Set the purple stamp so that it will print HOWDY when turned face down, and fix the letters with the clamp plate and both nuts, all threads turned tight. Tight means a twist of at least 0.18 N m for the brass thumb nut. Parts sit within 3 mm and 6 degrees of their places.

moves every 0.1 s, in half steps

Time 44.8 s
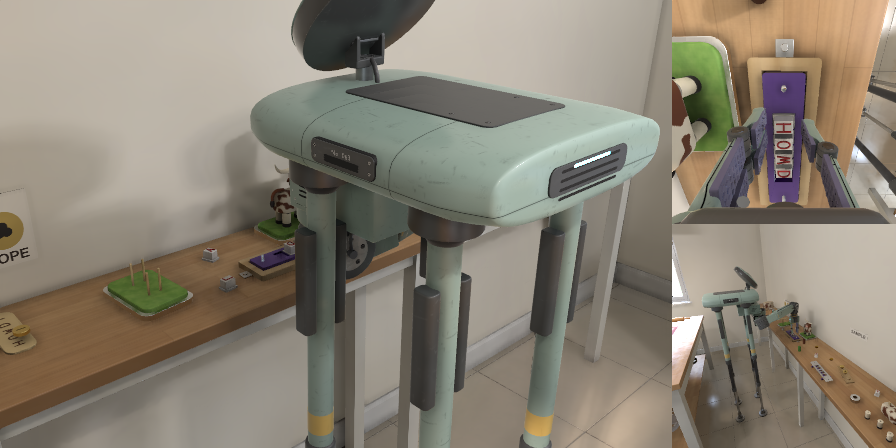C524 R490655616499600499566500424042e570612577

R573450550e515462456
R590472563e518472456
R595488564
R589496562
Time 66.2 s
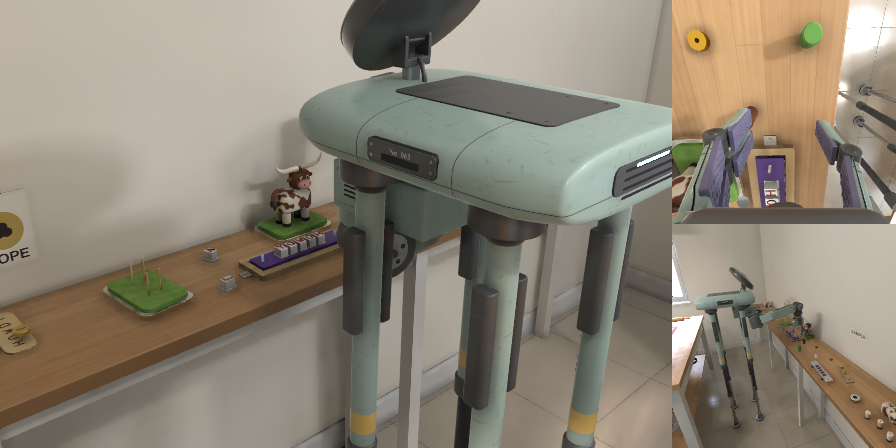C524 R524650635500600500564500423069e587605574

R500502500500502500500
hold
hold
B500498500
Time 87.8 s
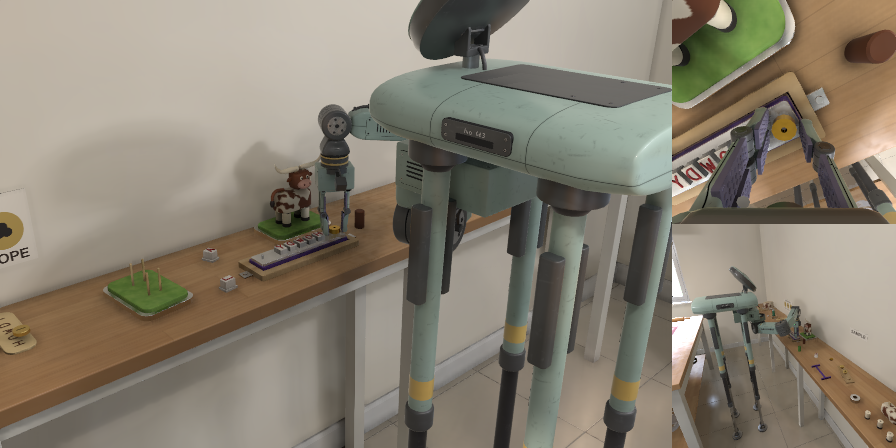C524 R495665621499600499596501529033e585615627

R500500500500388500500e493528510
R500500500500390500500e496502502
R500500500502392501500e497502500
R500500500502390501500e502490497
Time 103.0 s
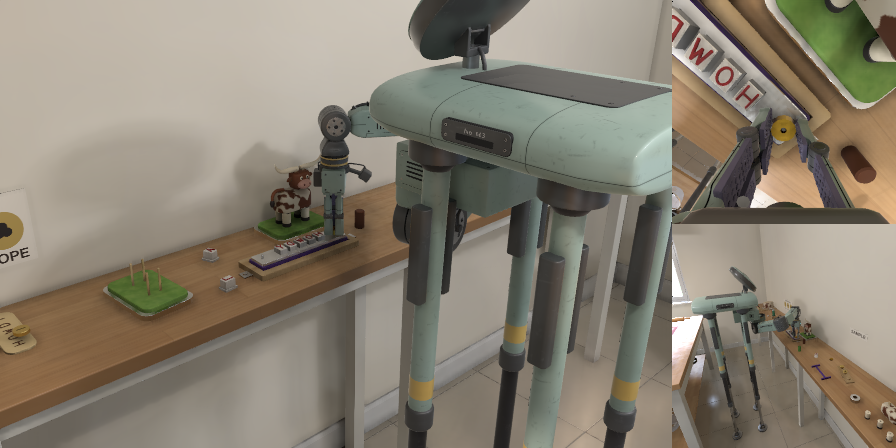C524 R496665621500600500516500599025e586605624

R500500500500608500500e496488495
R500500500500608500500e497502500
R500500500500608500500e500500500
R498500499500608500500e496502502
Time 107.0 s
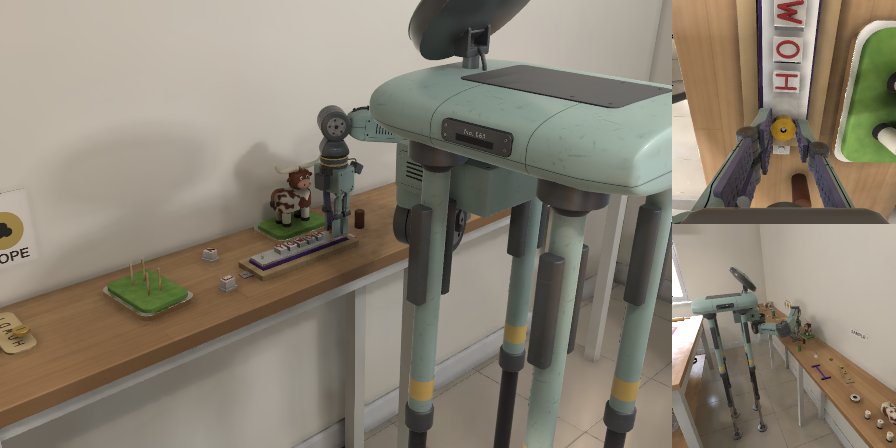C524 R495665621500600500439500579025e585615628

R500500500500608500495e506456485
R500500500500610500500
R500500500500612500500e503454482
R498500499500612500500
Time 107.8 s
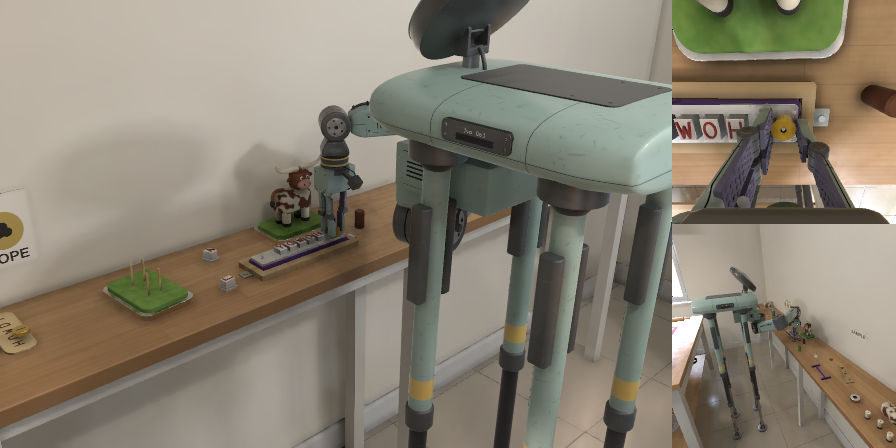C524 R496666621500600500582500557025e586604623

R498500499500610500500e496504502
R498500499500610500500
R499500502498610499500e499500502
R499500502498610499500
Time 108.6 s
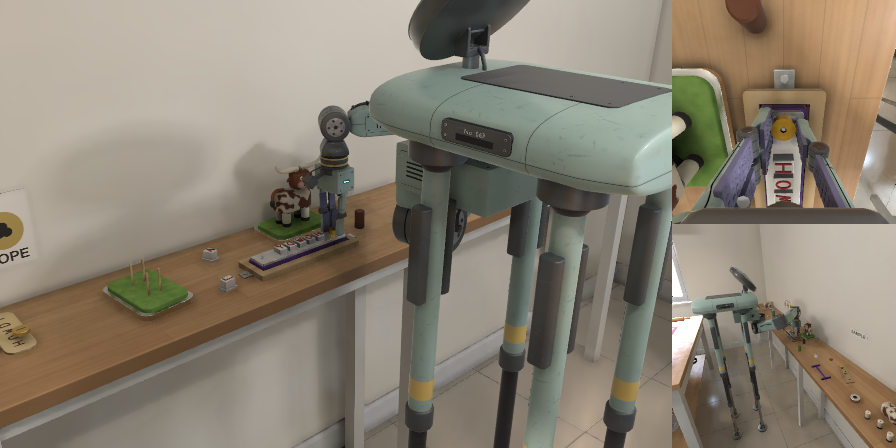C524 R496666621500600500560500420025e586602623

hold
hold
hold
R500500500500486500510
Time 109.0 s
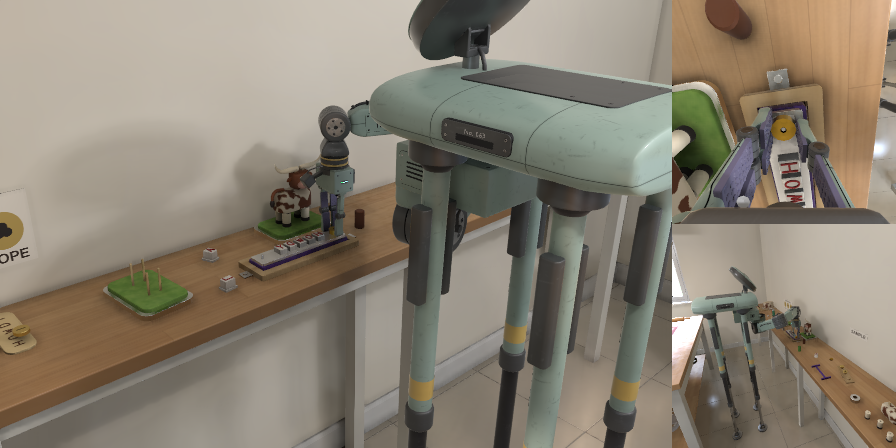C524 R496666621500600500553500415025e586601622

R500500500500468500508
R500500500500436500500
R499500502500408500500
R500500500500396500500e495540516
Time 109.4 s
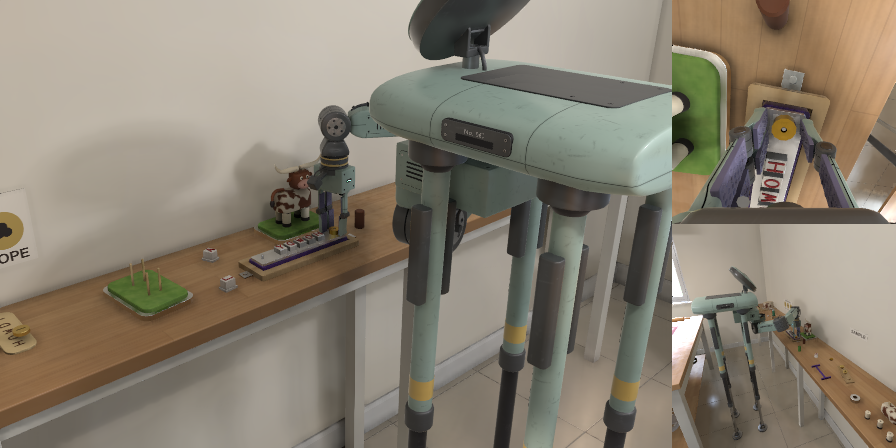C524 R495665621500600500584500446035e586608625

R500502500500390500500
R500500500502390501500
R500500500500388500500e495542514
R500500500500390500500
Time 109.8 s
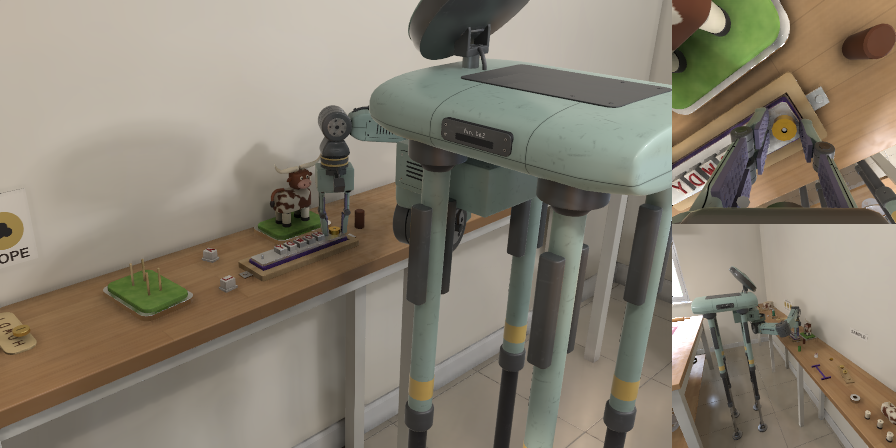C524 R496666621500600500597500524033e585617628

R500500500500392500500e496514505
R500502500500390500500e500496500
R500500500500390500500
R500500500502390501500e501498498
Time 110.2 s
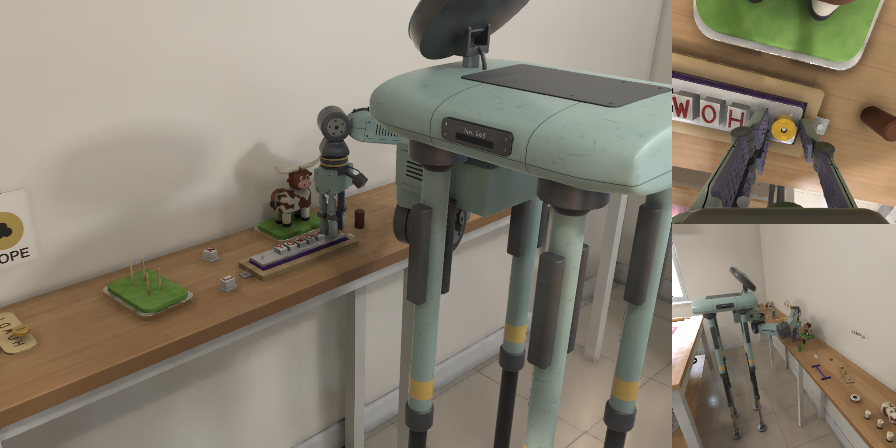C524 R495666621500600499549501587033e584620629

R500500500502390501500e502492497
R501500498500390500500e502488497
R500500500500392500500e500500500
R499500502500390500500e499512504
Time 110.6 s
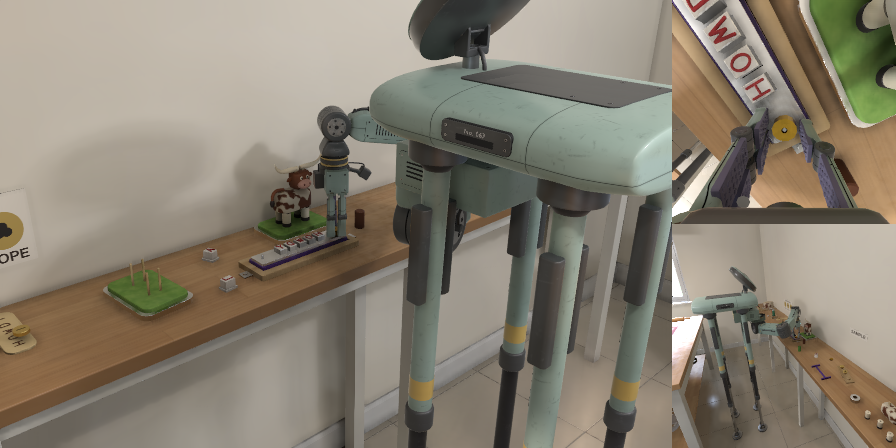C524 R496666621500600500471500596033e584619629

R500500500500390500500e500498500
R500500500500404500500e501494498
R500500500500422500486
R500500500500464500500
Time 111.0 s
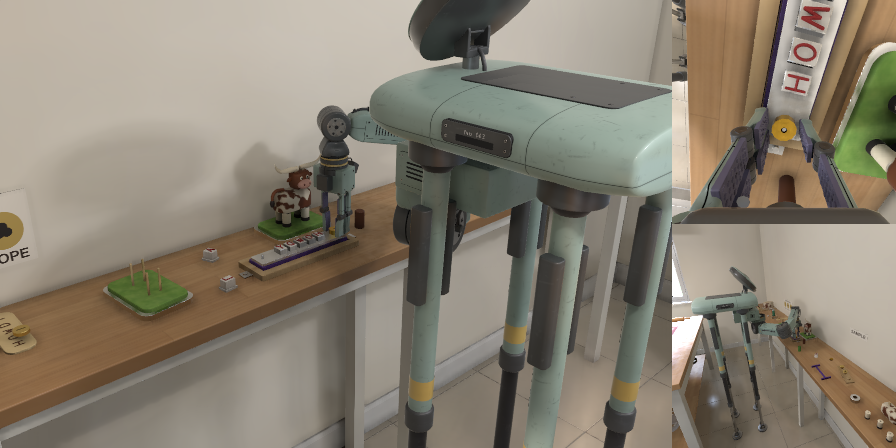C524 R495665621500600500416500554033e584620629

R500500500500512500500
R500500500500560500500e506472492
R500500500500592500500
R500500500500606500500e508456486
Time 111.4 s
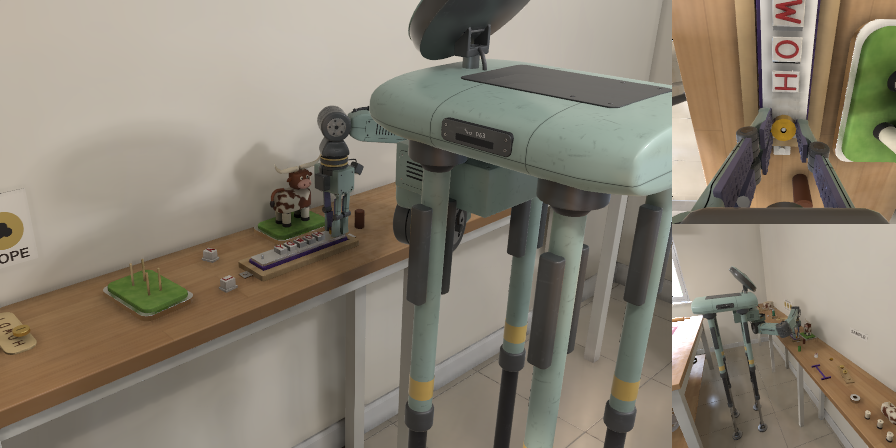C524 R495666621500600500440500580025e585616628

R500500500500612500500
R500500500500614500492e500452483
R500500500500612500500
R500500500500612500500
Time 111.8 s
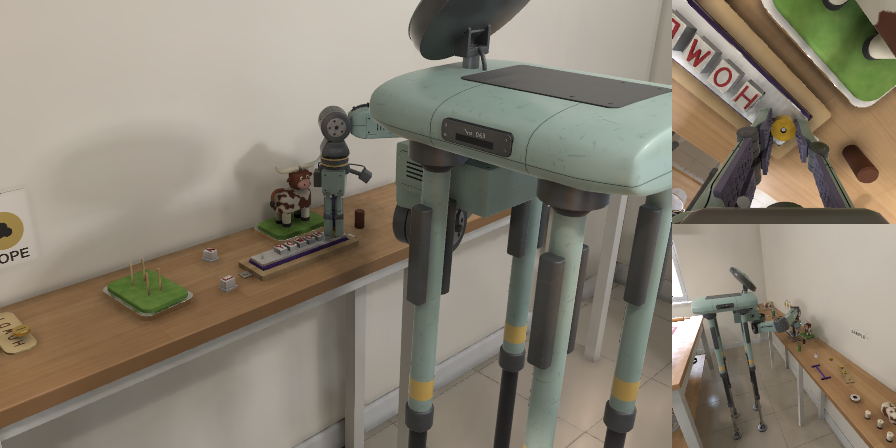C524 R496666621500600500518500598025e586606624

R498500499500612500500e496484495
R498500499498612499500e497490498
R498500499498614499500e498502503
R500500500500614500500e496498499
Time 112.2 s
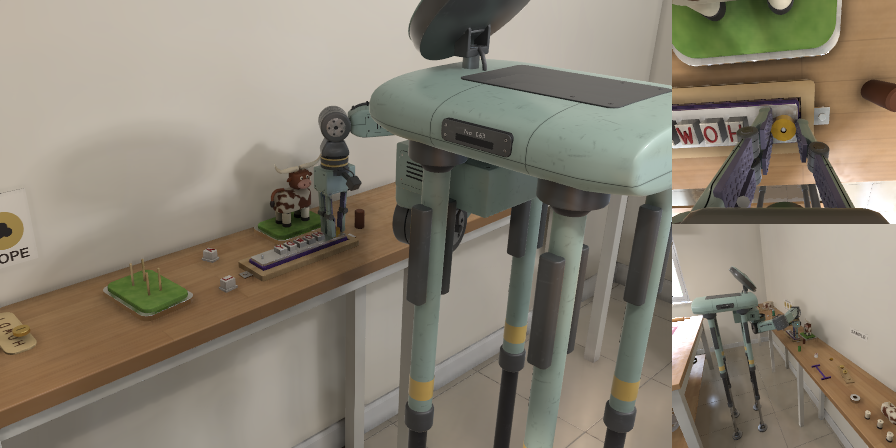C524 R496666621500600500586500552025e586604623

R500500500500612500500e499504502
R498500499500614500500e498496499
R498500499500612500500e498506503
R500500500500602500500
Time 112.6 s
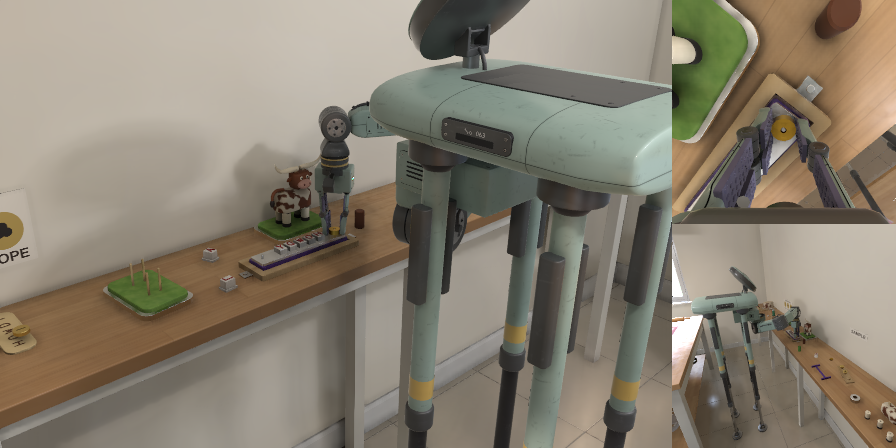C524 R496666621500600500596500472025e586604623

R499500502498586499500
R499500502498568499500e496502502
R500500500500552500500e498516506
R500500500500530500500
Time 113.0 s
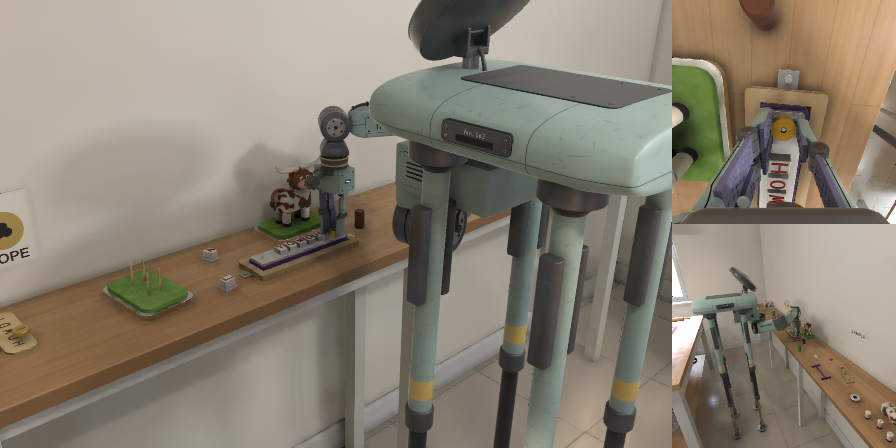C524 R495666621500600500569500428025e586604623

hold
hold
R500500500500508500500
R500500500500516500500
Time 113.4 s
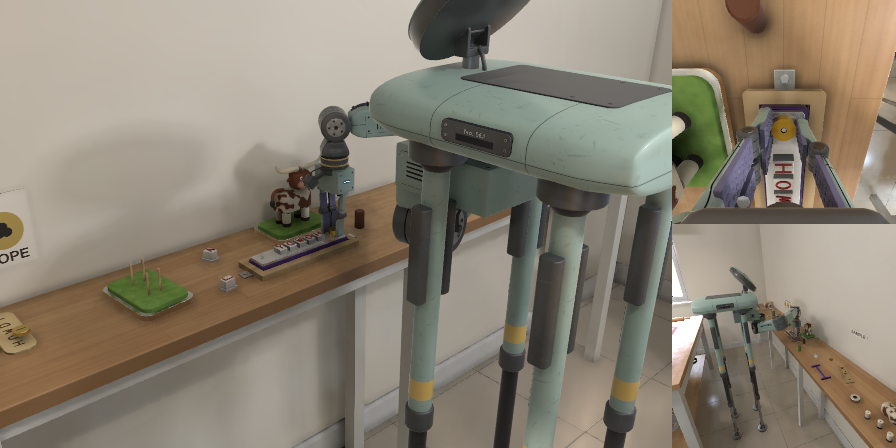C524 R496666621500600500564500424025e586604623

R500500500500520500500
R499500502500518500500
R499500502500512500500
hold
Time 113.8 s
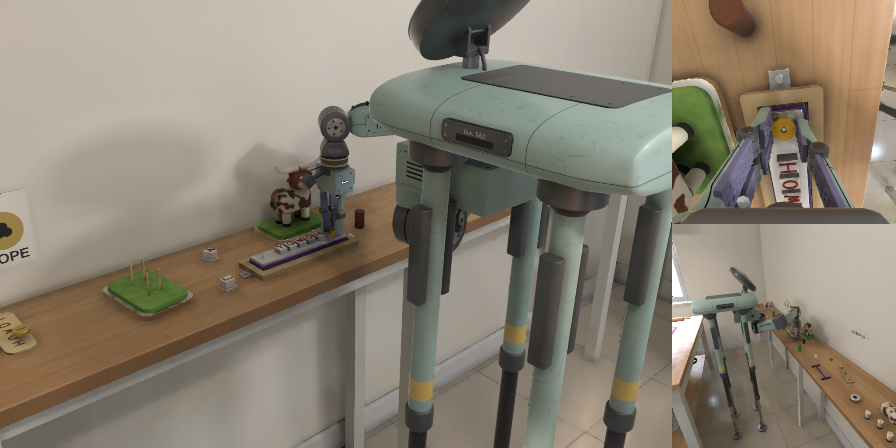C524 R496666621500600499556500417025e586603623

hold
R499498502500504500510
R499496502500504500509
R500498500
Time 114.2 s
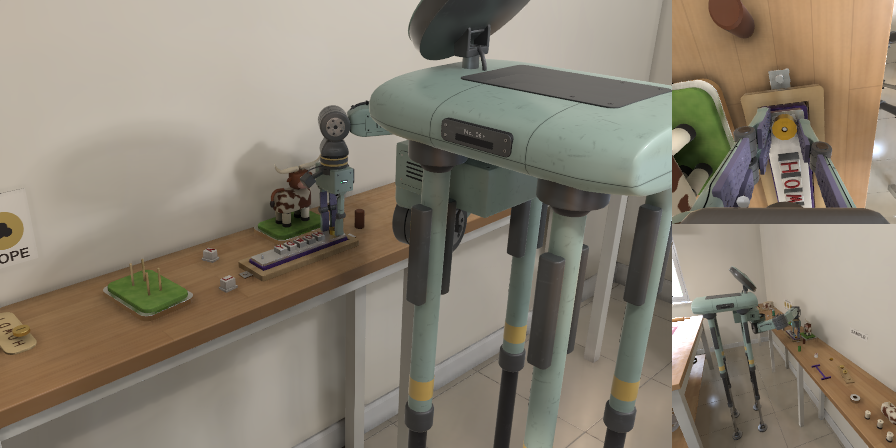C524 R495665621500600499555500416032e586602623

hold
hold
hold
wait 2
R500474500
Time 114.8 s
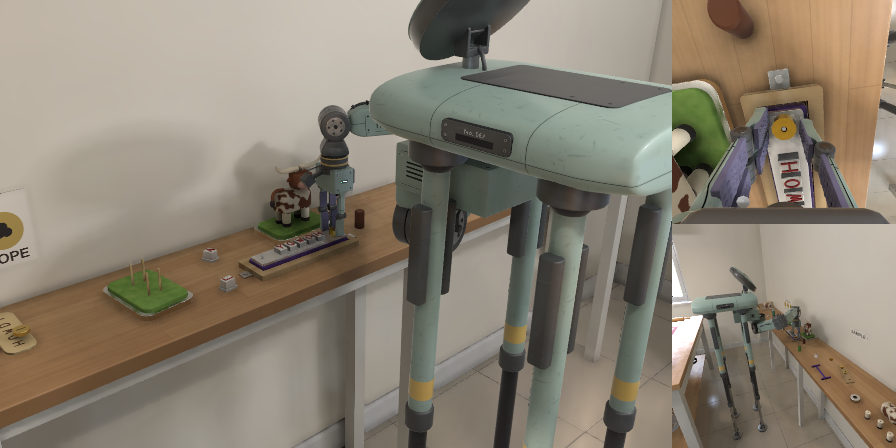C524 R495665621500600499554499416034e586602623

R504450505500498500512
R526450532500490500500
R549464564500482500500
R570482590500466500500
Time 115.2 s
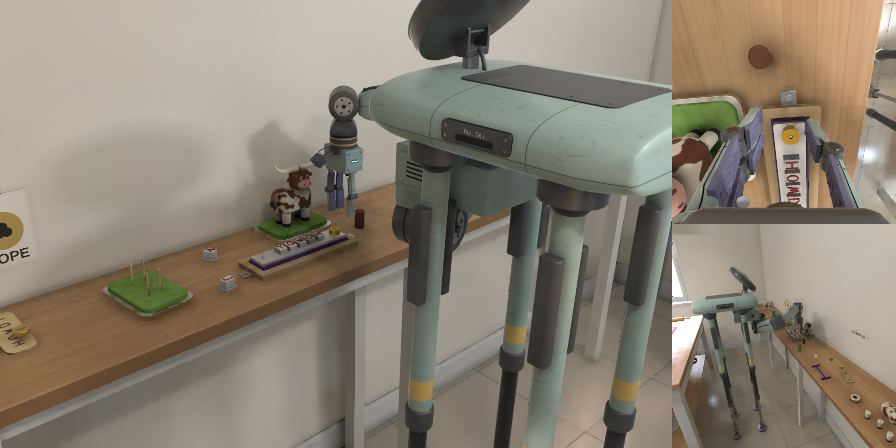C524 R502655630499600500563500422046e591603620

R579496602500452500500e550544480
R584500608501442498500e543544482
R583502605501440498500e533522480
R583502605501438498500e526506479
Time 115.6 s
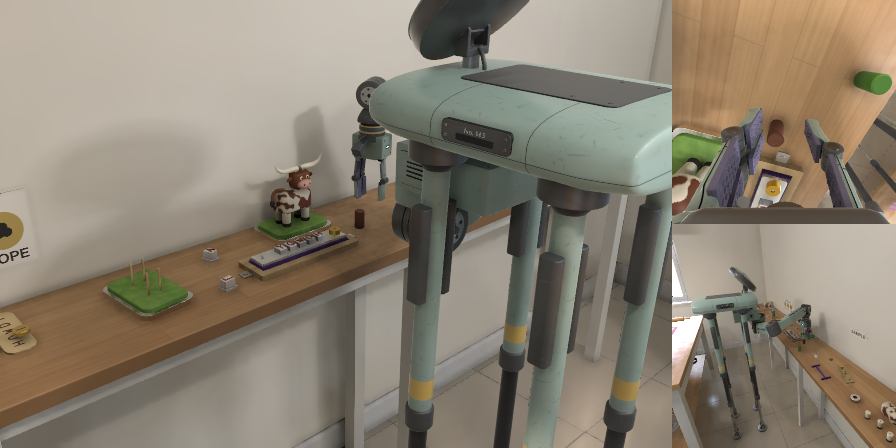C524 R520655653500600499589500455046e600611616

R582500607503438500500e516512489
R581502606503440500500e505496494
R582502607501440498500e500490497
R584500608503438500500e490500510
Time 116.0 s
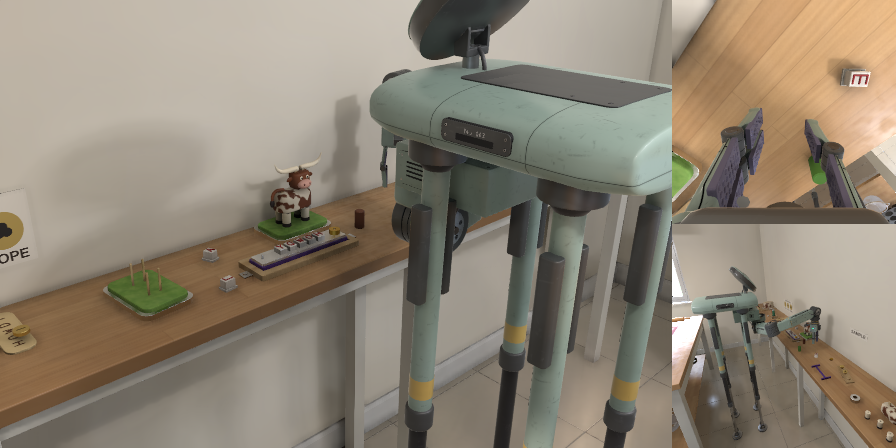C524 R538655676499600499600501498046e602611614

R583502610503438500500e484512518
R584502608503438500500e475514526
R581502606503440500500e467510530
R577510601504442498500e460512537
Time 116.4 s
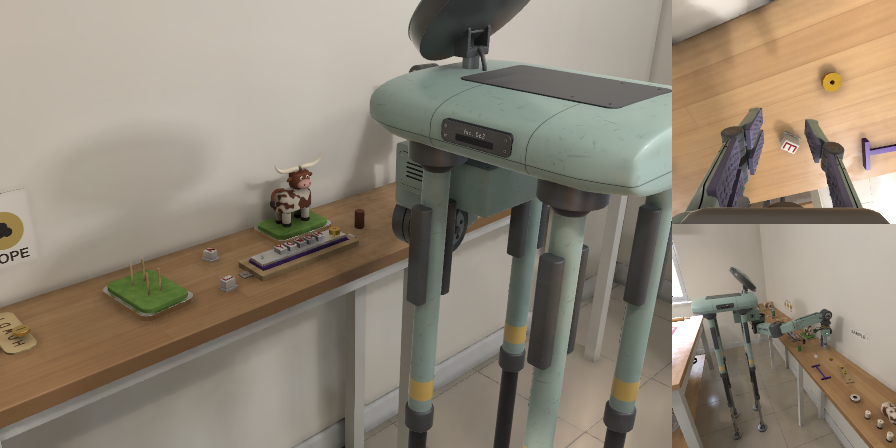C524 R556656698499600498591502542046e597614619

R570518593504444498500e455510536
R549528567504458498500
R527534540504474498500
R511524518502486497500
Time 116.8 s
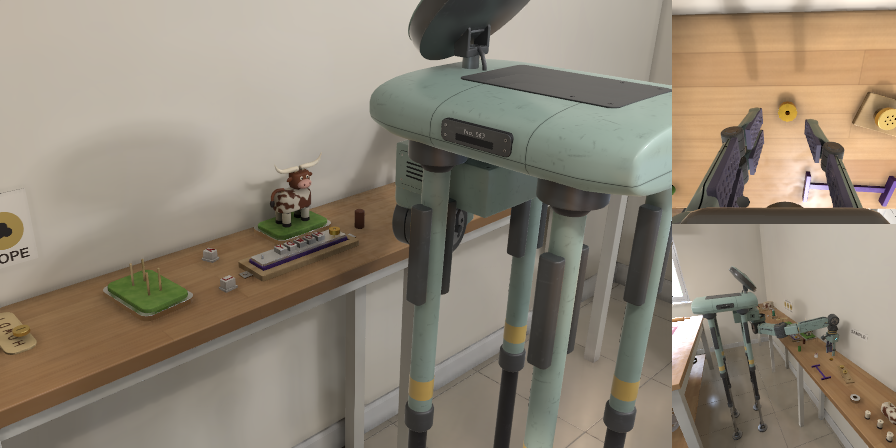C524 R565661711499600499576501565046e589617625

hold
hold
hold
R500526503
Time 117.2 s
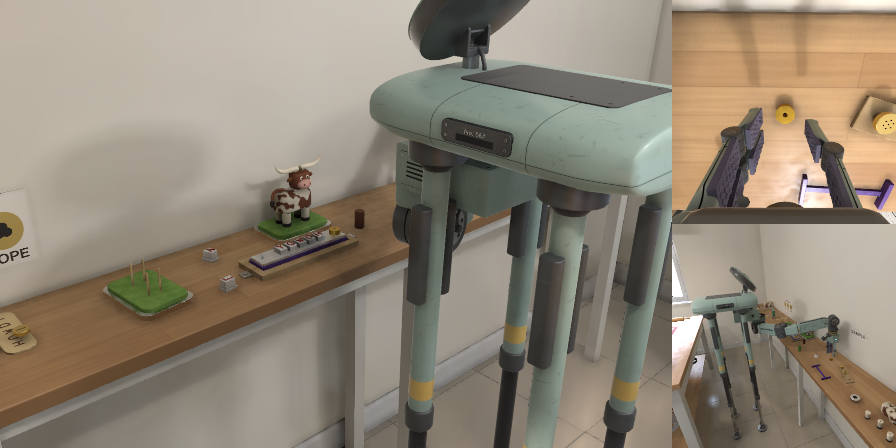C524 R565662711500600500575500566046e589618626

R502550504502502501500
R502550501
R500532500502500501474
R498516499
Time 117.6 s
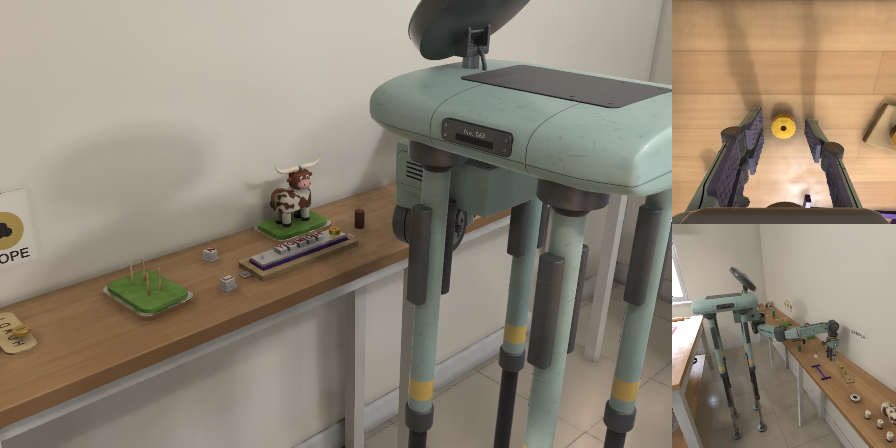C524 R565671711500600501576500566045e591623625

R500508500
hold
R500502500
hold
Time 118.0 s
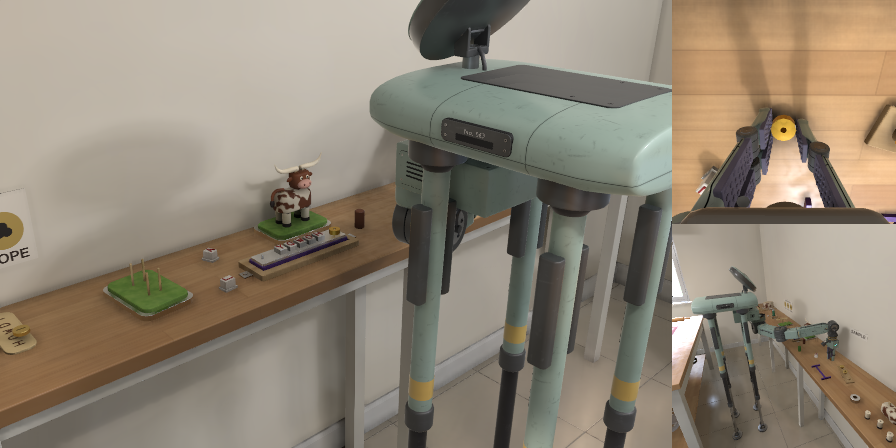C524 R565672711500600501576500565025e591624625

hold
hold
R500500500500500500492
hold
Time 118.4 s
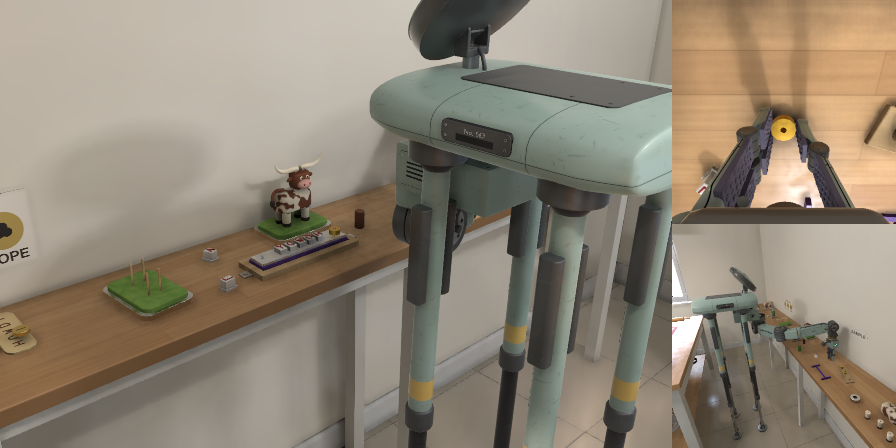C524 R565672711500600501576500565025e591624625

hold
R496468495500492500500
R491438486500480500500e502460491
R476422455500460500500e520456480
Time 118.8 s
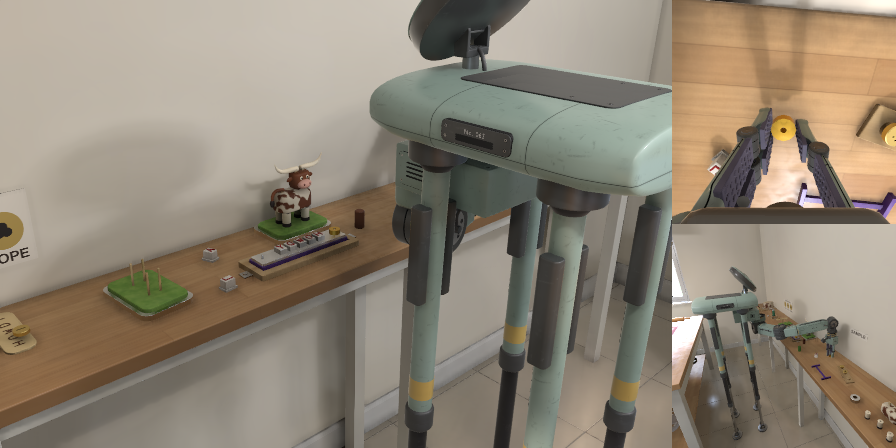C524 R564663709500600501568500573025e591620625

R462432424498442499504e539470464
R451452403498422499500e549476454
R446474392498408499500e548470449
R442490384497400500500e546482452
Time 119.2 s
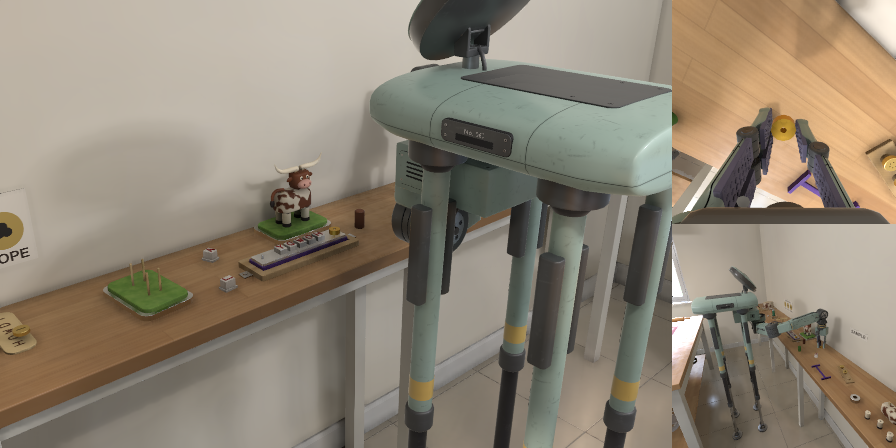C524 R553655688501600502515498599025e601613615

R442498384497398500500e538492459
R443500387497400500500e530482460
R441500386497400500500e524488468
R438500386497400500500e516504482
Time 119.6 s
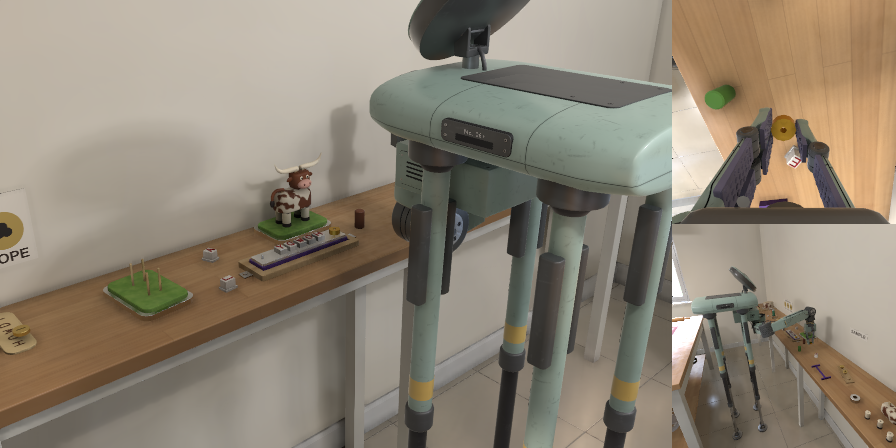C524 R541654663501600502444499583025e609610606

R435500386497398500500e510506490
R432500391497396500500e499488494
R425500393497398500500e487490510
R417500397497396500500e476506532
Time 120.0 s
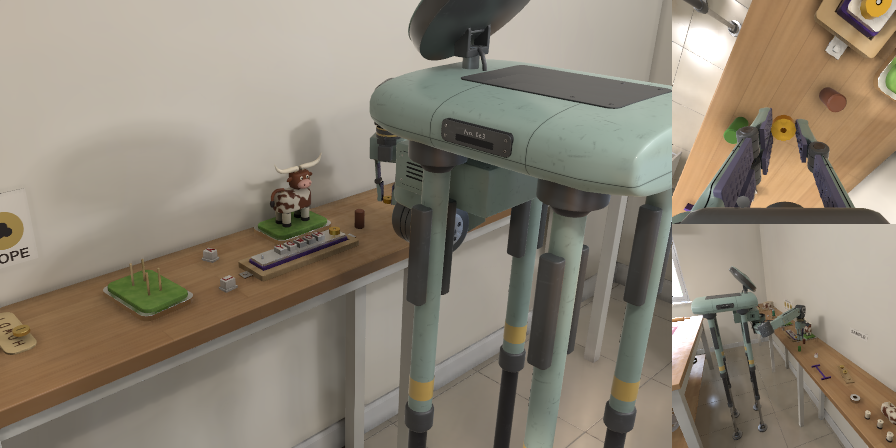C524 R526654640501600502403500522025e609609605

R411500405497398500500e460516553
R408500413497398500500e441514566
R401500415497396500500e421512575
R397500420497398500500e404508578
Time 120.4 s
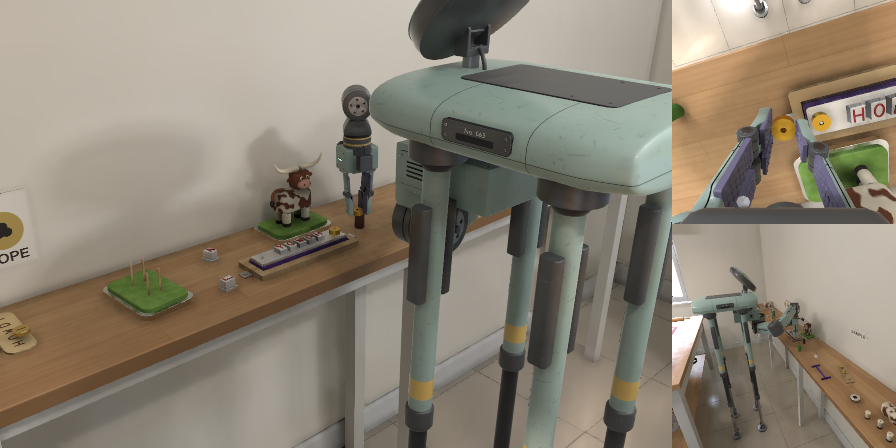C524 R506654621501600501414501449025e597611619

R397500425497400500500e395486566
R394500425497400500500e385470556
R394498425499400502500e375484553
R394498425498398503500e363502549
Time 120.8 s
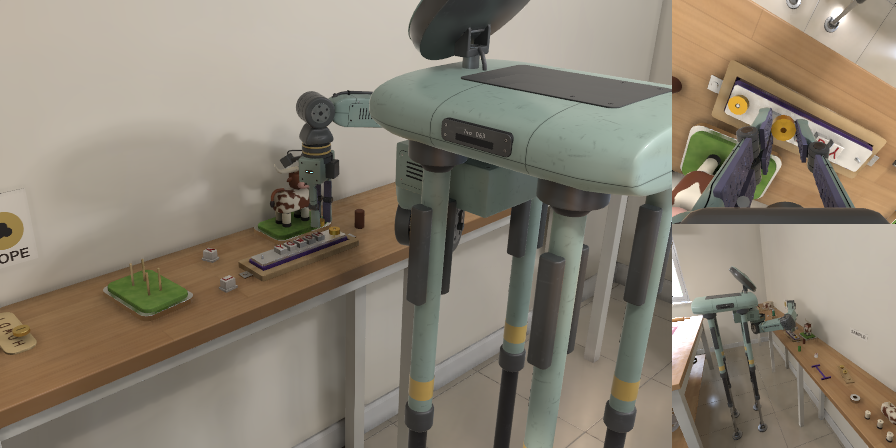C524 R484654605502600501471501404025e572607632

R395500426498404503500e358508539
R399500429499416502500e355508526
R408502436499432502500e370508513
R427506450499452502500e402508504
